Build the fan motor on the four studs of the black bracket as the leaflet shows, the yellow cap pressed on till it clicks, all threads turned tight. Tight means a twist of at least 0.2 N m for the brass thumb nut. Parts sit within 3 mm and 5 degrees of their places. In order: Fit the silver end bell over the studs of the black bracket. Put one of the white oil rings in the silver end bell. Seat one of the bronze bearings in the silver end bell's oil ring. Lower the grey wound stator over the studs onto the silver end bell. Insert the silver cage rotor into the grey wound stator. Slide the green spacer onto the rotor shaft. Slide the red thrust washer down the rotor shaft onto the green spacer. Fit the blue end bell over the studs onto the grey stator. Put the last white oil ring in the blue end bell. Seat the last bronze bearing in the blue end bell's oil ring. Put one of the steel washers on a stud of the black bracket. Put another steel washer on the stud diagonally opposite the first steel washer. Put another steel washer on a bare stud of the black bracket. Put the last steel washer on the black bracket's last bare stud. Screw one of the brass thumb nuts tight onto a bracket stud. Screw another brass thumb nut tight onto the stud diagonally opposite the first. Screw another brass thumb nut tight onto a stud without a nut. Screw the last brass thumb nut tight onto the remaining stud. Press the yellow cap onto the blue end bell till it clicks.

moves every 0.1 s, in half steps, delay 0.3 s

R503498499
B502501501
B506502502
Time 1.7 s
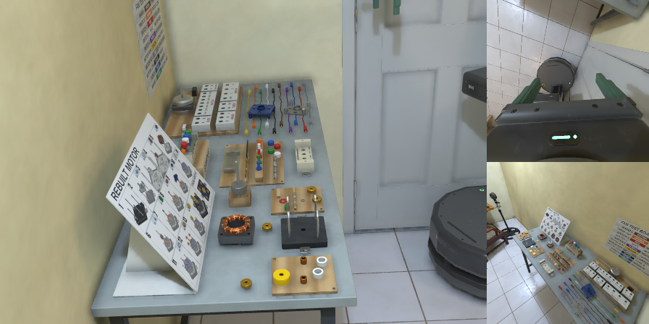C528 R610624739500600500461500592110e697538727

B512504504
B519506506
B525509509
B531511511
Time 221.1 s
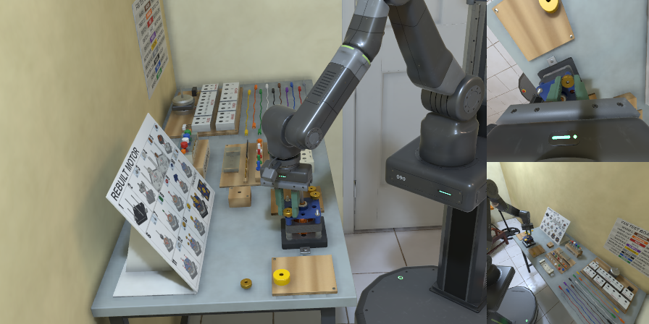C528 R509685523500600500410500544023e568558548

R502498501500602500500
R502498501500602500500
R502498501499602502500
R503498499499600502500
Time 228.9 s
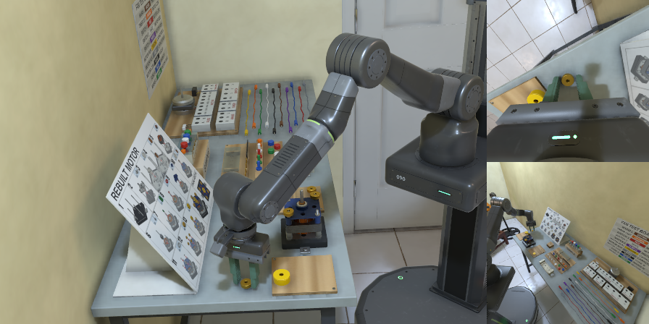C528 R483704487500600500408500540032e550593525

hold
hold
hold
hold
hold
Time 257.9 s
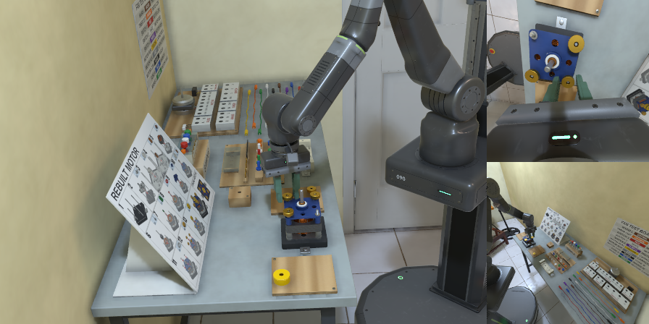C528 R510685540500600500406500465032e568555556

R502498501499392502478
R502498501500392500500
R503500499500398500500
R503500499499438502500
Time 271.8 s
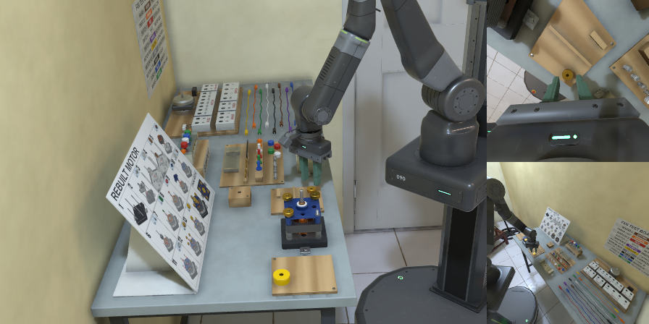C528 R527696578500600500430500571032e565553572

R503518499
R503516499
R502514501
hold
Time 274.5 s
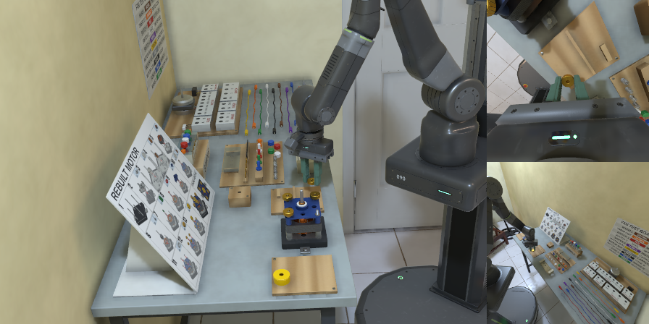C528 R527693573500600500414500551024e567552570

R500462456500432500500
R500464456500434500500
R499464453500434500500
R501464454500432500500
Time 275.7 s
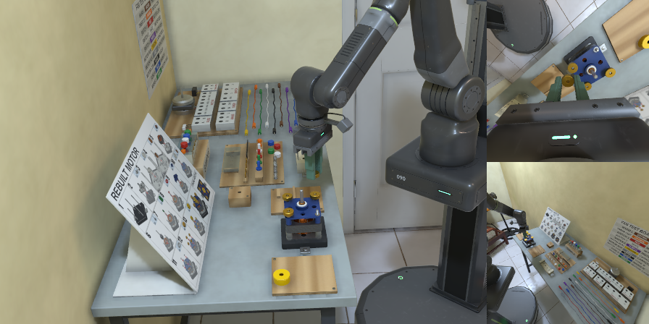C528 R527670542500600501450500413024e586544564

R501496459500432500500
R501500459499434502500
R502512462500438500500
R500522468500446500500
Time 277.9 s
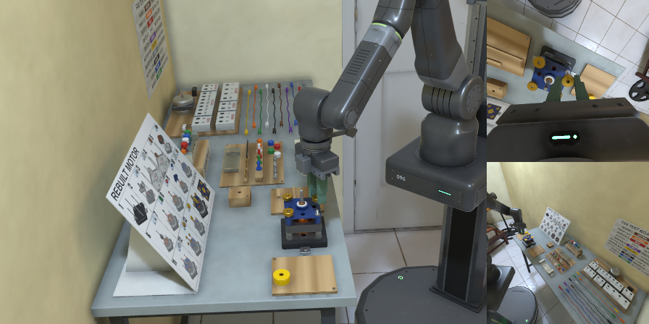C528 R526675523500600500547500412024e583549553

R502520501
R502514501
R502512501
R502508501
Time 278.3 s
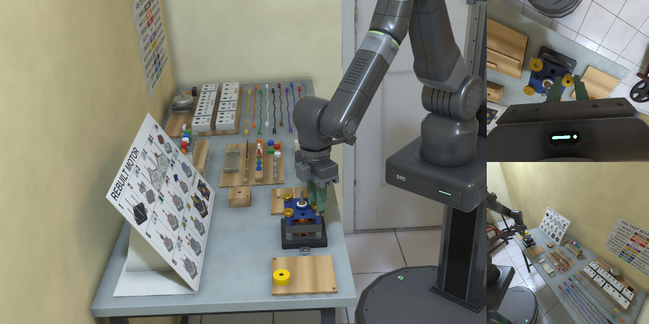C528 R526681523500600500547500412024e580551550

hold
hold
R502500501500544500490
R502500501498590499500
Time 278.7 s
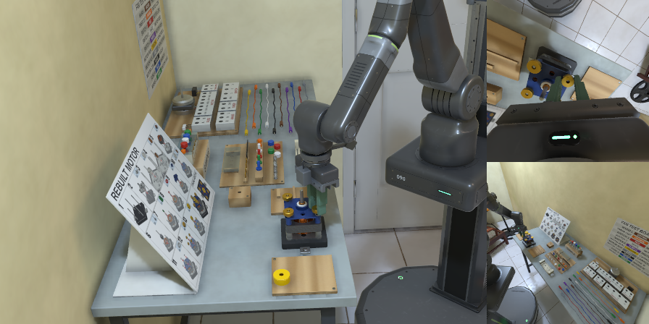C528 R526683523500600500547500412024e579552549

R502500501498606499500
R502500501500608500500
R502500501500608500500
R502500501500608500500
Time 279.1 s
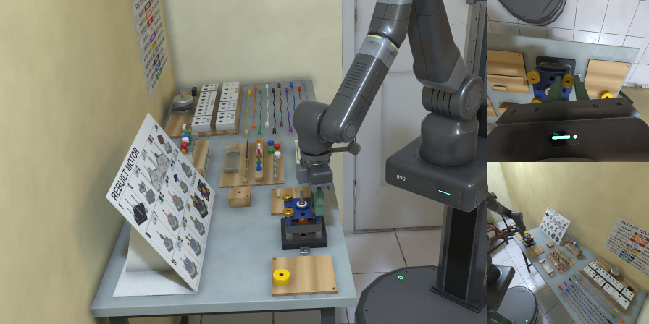C528 R526683523500600500506500400024e578552549

R501500503500608500500
R501500503500606500500
R501500503500606500500
R502500501500606500500
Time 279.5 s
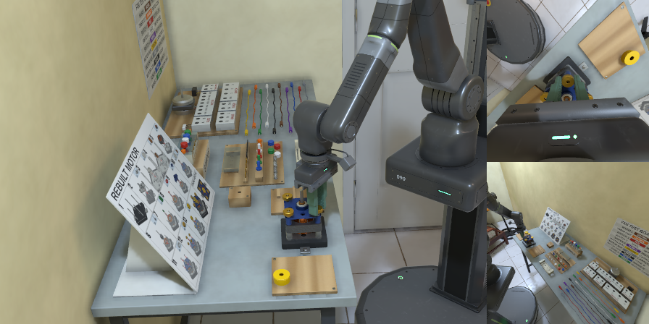C528 R526683523500600500430500429023e578552549

R503500502500608500500
R503500502500608500500
R502500504500606500500
R503500502500606500500
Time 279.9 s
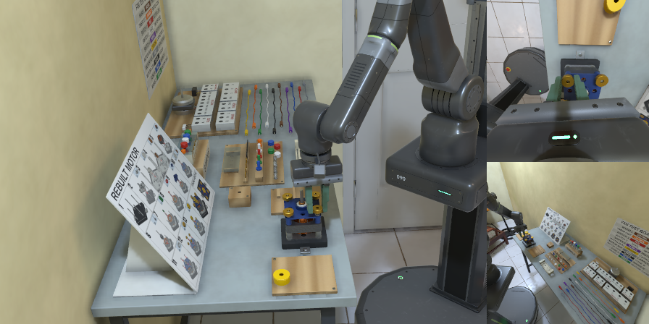C528 R526683523500600500400500502023e578552549

R503500502500608500500
R503500502500606500500
R503500502500606500500
R503500502498608499500
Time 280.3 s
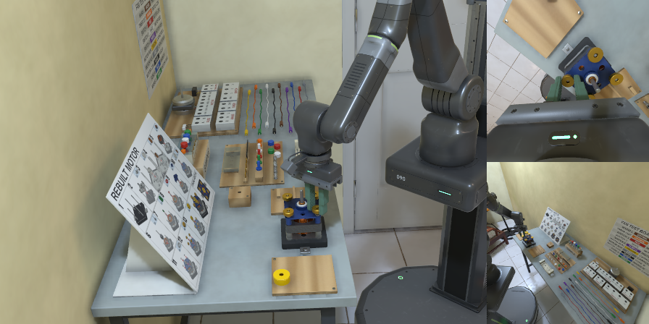C528 R526683523500600500434500575023e578552549

R503500502498608499500
R503500502500606500500
R503500502500606500500
R503502502500606500500
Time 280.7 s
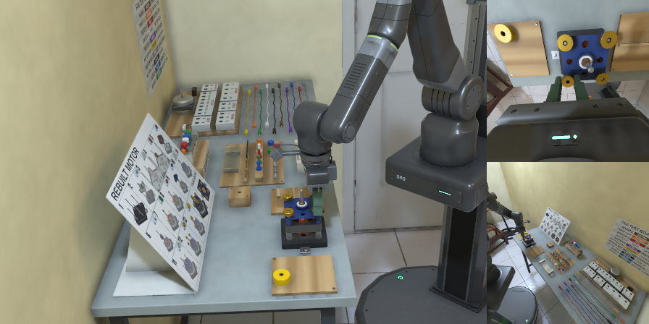C528 R526683523500600500510500599023e578552549

R503502502500608500500
R503502502500608500500
R502502501500606500500
R502502501500606500500
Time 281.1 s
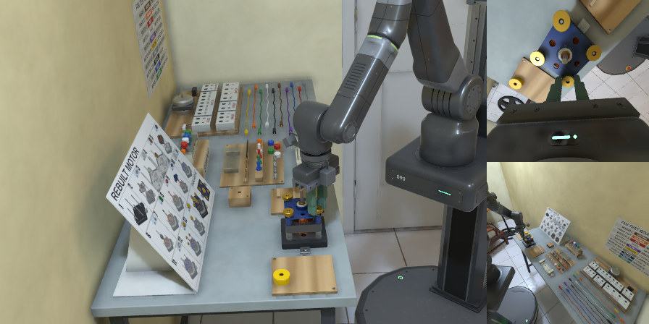C528 R526683523500600500579500561023e578552549

R502502501500608500500
R502502501500600500510
R502502501500568500508
hold
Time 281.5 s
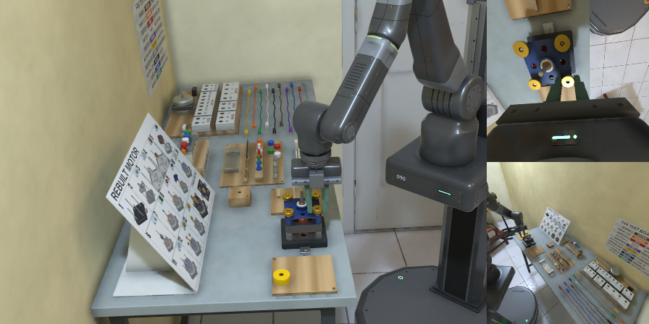C528 R526683523500600500599500483023e578552549

R502502501500468500500
R502500501500416500500
R502498501499394502500
R502498501499392502500
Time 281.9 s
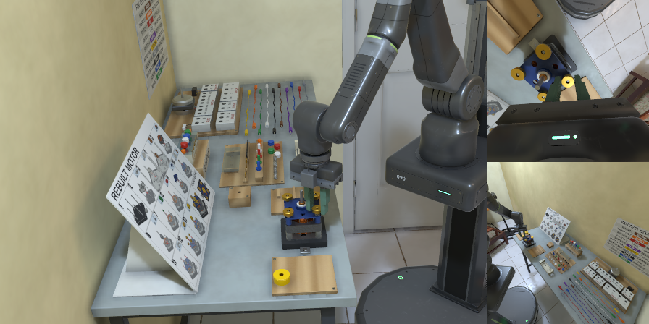C528 R526683523500600500586500449033e578552549

R502498501500392500500
R502498501501390498500
R502498501500390500500
R502498501500392500500
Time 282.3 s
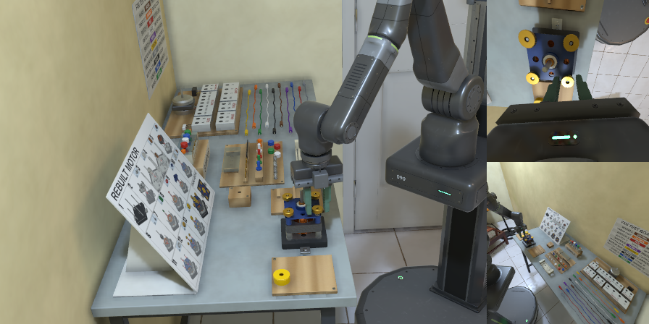C528 R526684523499600500597501525031e578552549

R502498501500392500500
R502500501500392500500
R502500501500392500500
R502498501500390500500
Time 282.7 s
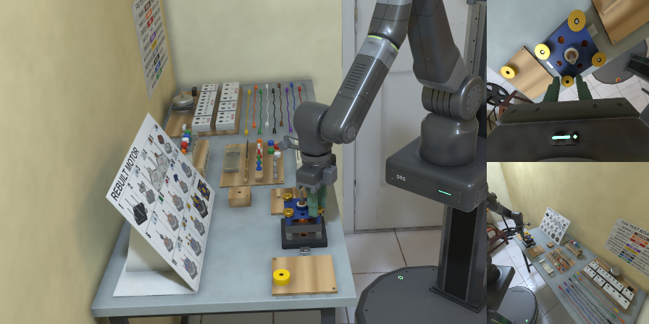C528 R526683523500600500546500589031e578552549

R502498501500390500500
R501498503500392500500
R501500503500392500500
R502500501500392500500
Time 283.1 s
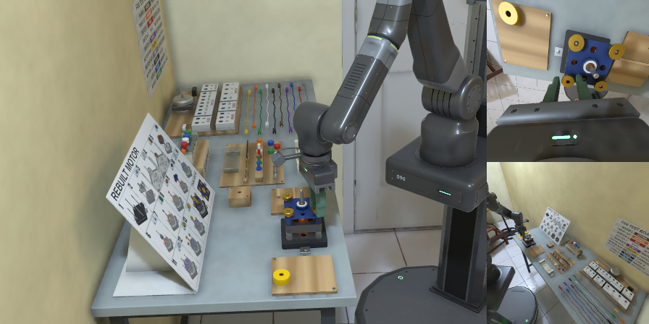C528 R526684523500600500465500594031e578552549

R502498501500392500500
R502498501500392500500
R502498501500392500500
R502498501500390500500
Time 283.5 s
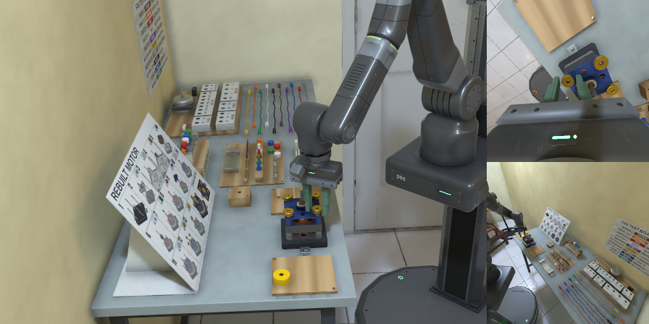C528 R526684523500600500407500537031e578553549

R502498501499390502500
R502500501499392502500
R502500501500392500500
R502498501500392500500
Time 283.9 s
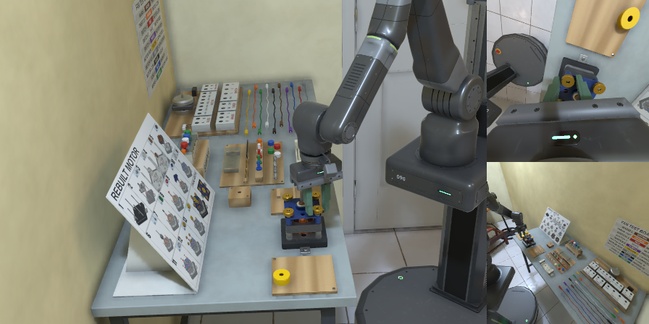C528 R526684523500600500411500455031e578553549

R502498501500392500500
R502498501500392500478
R502498501500390500500
R502498501500398500500
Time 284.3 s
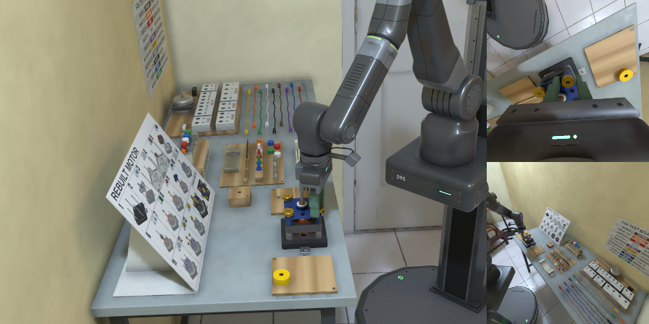C528 R526684523500600500473500404031e578552549

R502500501500438500500
hold
hold
R502500501499500502500
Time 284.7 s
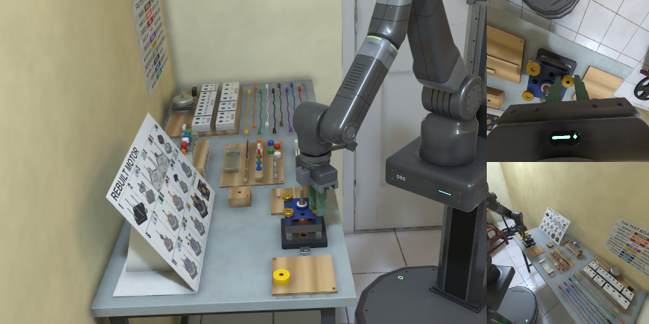C528 R526684523500600500547500412024e578553549

hold
R502500501500500500500
hold
hold
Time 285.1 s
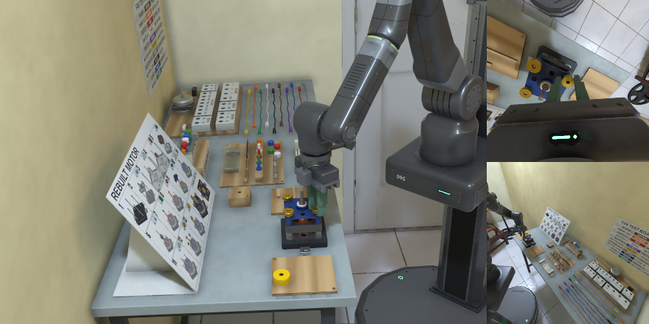C528 R526684523500600500551500414024e578552549

R502500501500546500500
R502500501500592500500
R502500501500606500500
R502500501500606500500
R502500501500608500500
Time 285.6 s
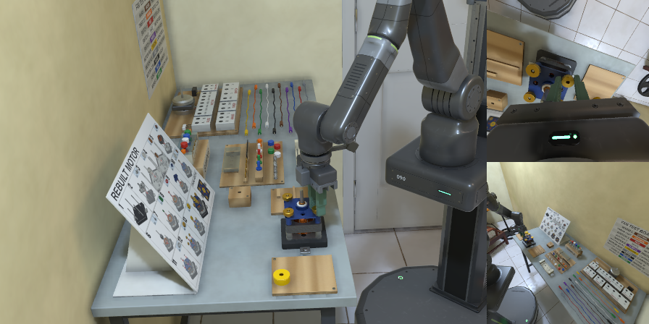C528 R526684523500600500528500404024e578552549

R502500501500608500500
R501500503500608500500
R501500503500608500500
R501500503500608500500
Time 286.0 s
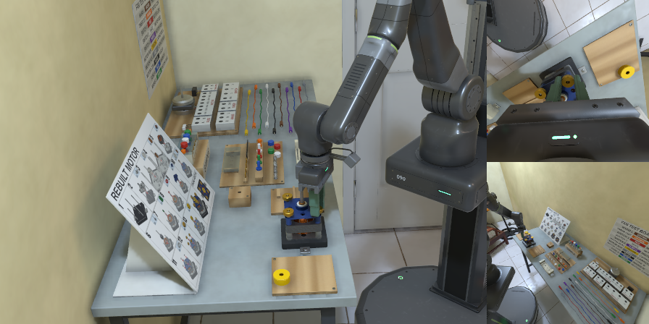C528 R526684523500600500449500414024e578552549

R501500503500608500500
R502500504500608500500
R503500502500606500500
R503500502500606500500
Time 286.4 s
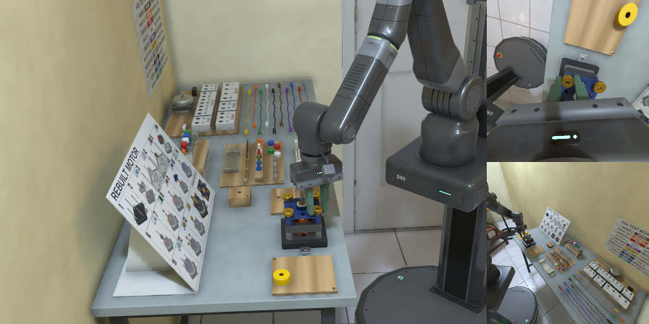C528 R526684523500600500402500480024e578553549

R503500502500608500500
R503500502500608500500
R503500502500608500500
R503500502500608500500
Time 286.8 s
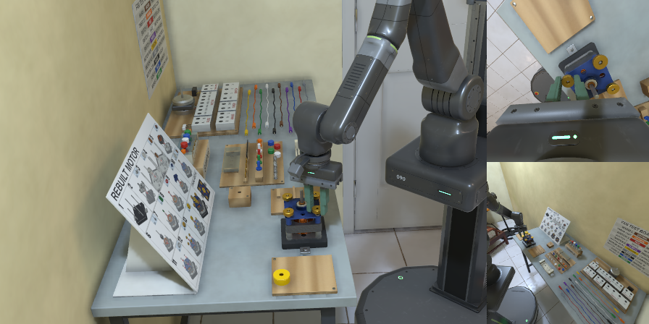C528 R526684523500600500419500558024e578552549

R503500502500608500500
R503500502500608500500
R503500502500608500500
R503500502500606500500
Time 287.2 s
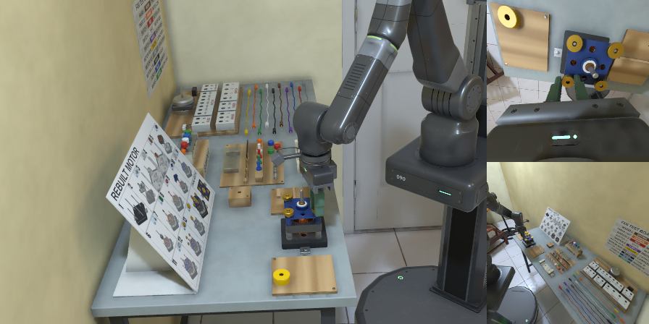C528 R526684523500600500488500599024e578552549

R503500502500606500500
R503500502500608500500
R503500502500608500500
R502500501500608500500
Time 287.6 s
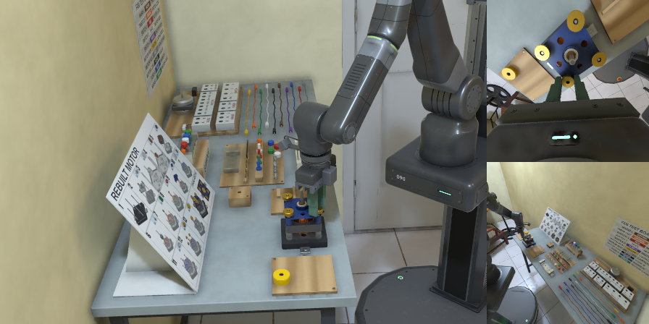C528 R526684523500600500565500576024e578552549

R502500501500608500500
R502500501500608500500
R502500501500600500510
R502500501500568500508
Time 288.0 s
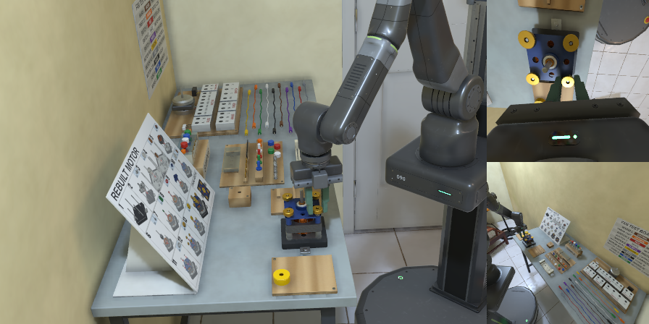C528 R526684523500600500600500503024e578553549

hold
R502500501500468500500
R502498501500416500500
R502498501500394500500
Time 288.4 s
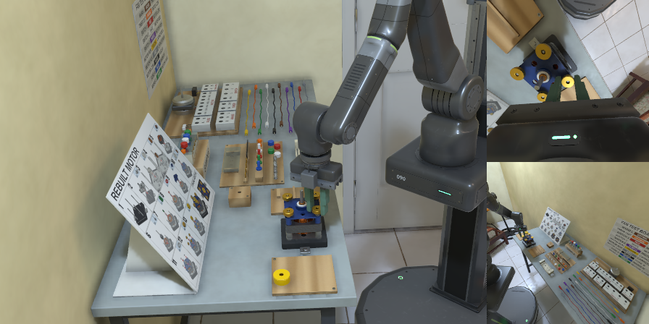C528 R526684523500600500584500445034e578553549

R502498501498392499500
R502500501498392499500
R502500501499392502500
R502498501500390500500
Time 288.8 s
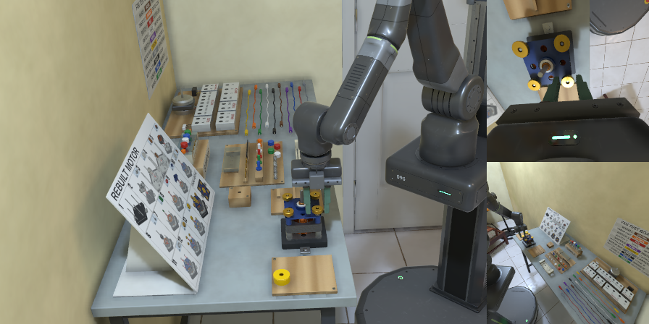C528 R526684523500600500600500504032e578553548

R502498501500390500500
R502498501500392500500
R502498501500392500500
R502498501500392500500
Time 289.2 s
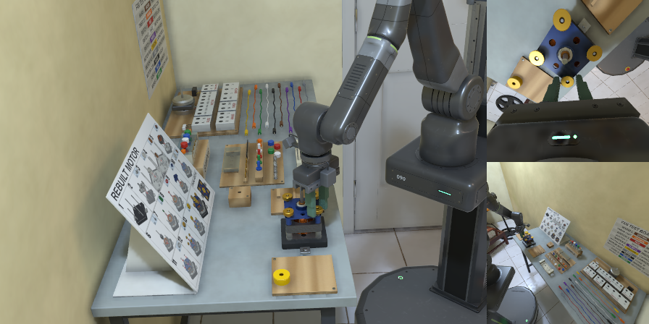C528 R526684523500600500564500577032e578553549

R502500501500392500500
R502500501500390500500
R502498501500390500500
R501498503500392500500
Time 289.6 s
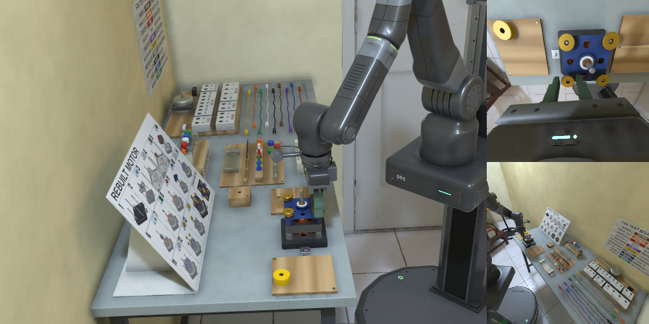C528 R526684523500600500486500599032e578553549

R501498503500392500500
R502498501500392500500
R502498501500392500500
R502500501500392500500
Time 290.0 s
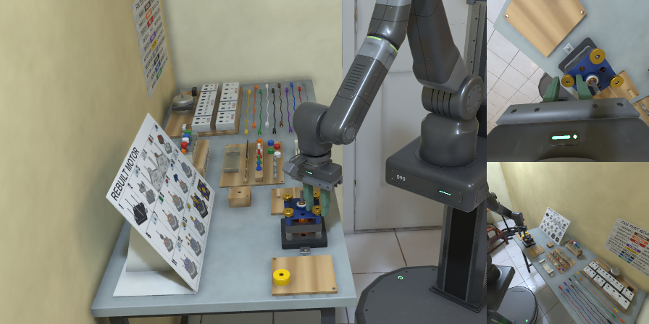C528 R526684523500600500417500556032e578553549

R502500501499392502500
R502498501499390502500
R502498501500390500500
R502498501500392500500
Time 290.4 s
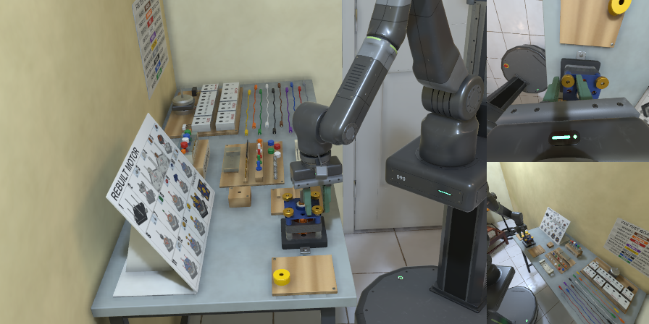C528 R526684523500600500403500476032e578553549

R502498501500392500500
R502498501500392500500
R502500501500392500478
R502500501500392500500
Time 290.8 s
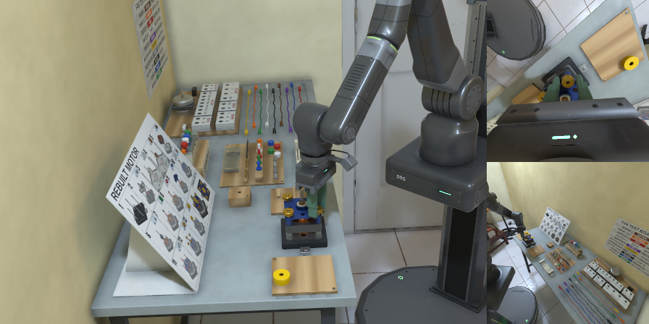C528 R526684523500600500453500412032e578553549

R502498501500398500500
R502498501500438500500
R502498501500480500500
hold
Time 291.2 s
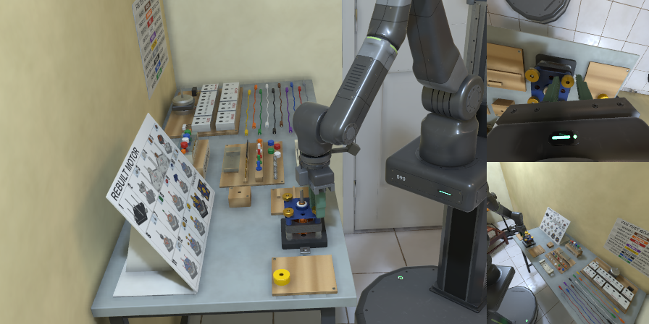C528 R526684523500600500533500406032e578553548

hold
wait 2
R502498501499546502500
R502498501499590502500
R502498501500606500500
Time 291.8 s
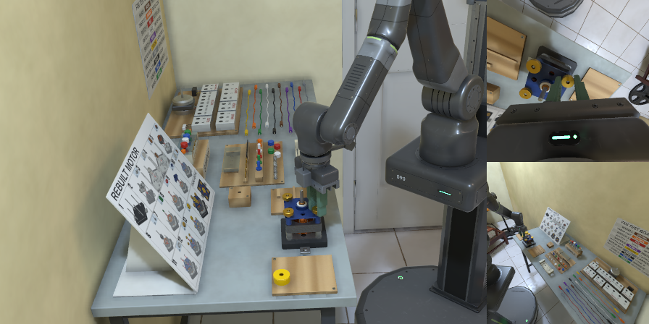C528 R526684523500600500550500413024e578553548

R502498501500608500500
R502498501500606500500
R502498501500606500500
R502498501500608500500
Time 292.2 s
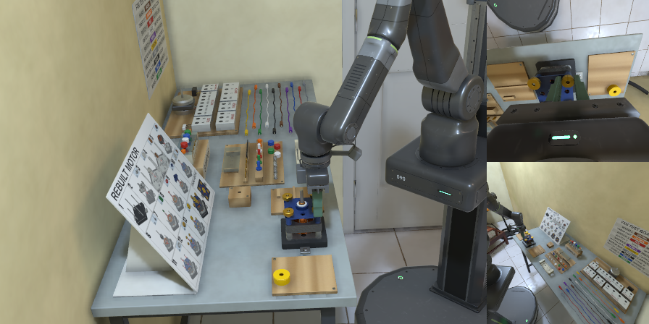C528 R526684523500600500487500401024e578553548

R502500501500608500500
R501500503500608500500
R501500503500608500500
R501500503500608500500
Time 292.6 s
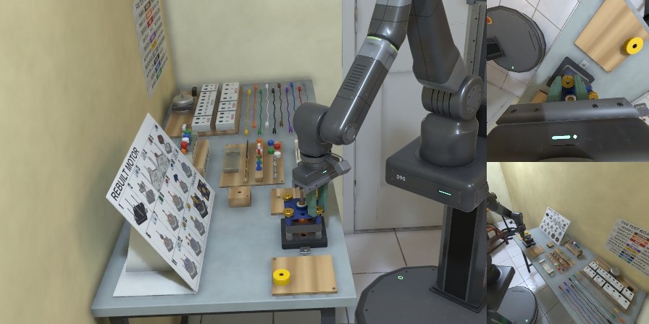C528 R526684523500600500418500442024e578553548

R503500502500606500500
R503500502500606500500
R503500502500608500500
R503500502500608500500
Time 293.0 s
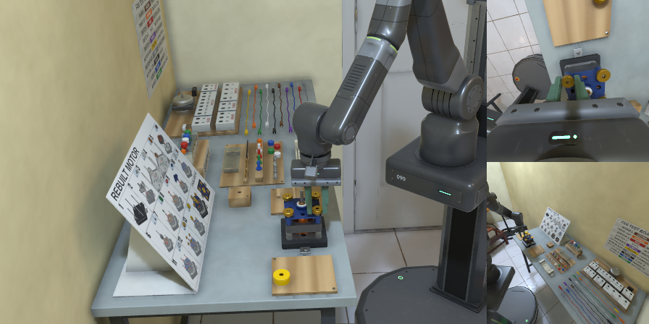C528 R526684523500600500402500521024e578553548

R503500502500608500500
R503500502500608500500
R503500502500608500500
R503500502500606500500
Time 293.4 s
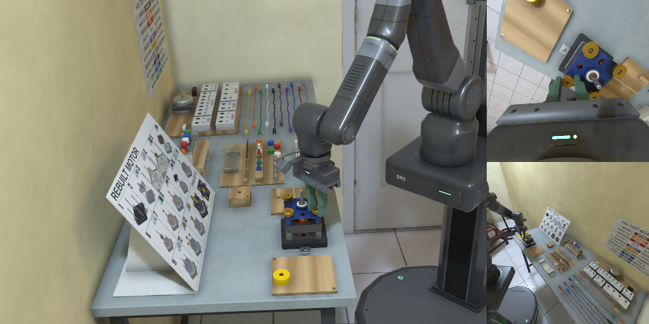C528 R526684523500600500449500586024e578553549

R503500502500606500500
R503500502500608500500
R503500502500608500500
R503500502500608500500
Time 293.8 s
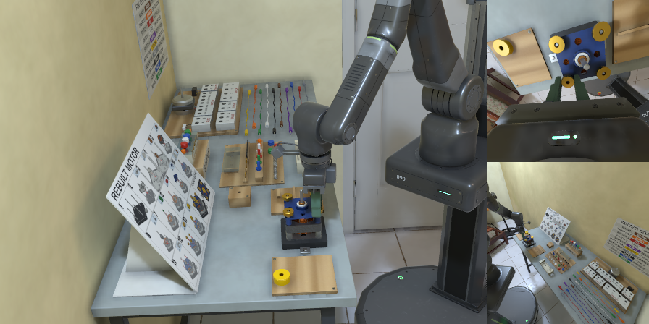C528 R526684523500600500529500596024e578553549

R503500502500608500500
R502500501500606500500
R502500501500606500500
R502500501500608500500
